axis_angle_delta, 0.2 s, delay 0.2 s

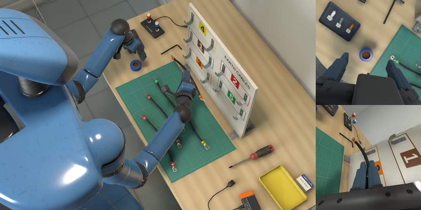R 637 60 901, 68 70 -20, 34 -6 94, 8. L 552 307 877, 27 3 -96, 20 -98 3, 94. Base. Camera -117 -750 2544, 30 40 -86, 78 -62 -2

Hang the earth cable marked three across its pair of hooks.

right position: 0.5 1.4 0.7; rotation: -0.19 -0.97 0.14 6.3; gripper: 0.0
left position: 0.0 0.0 0.0
base: 0.0 0.0 0.0
